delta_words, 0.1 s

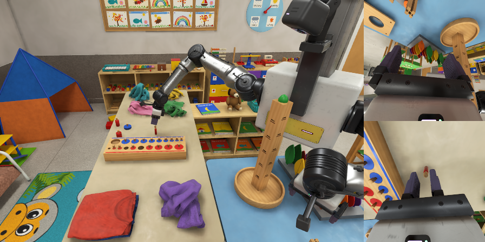R -175 652 1088, -27 96 -1, -4 0 100, 26. L 361 467 353, 32 91 24, -60 0 80, 94. Base. Camera 754, 0 51 86, 100 0 0

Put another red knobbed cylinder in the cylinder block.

R down 2 tipaway 0 L right 0 B500500500
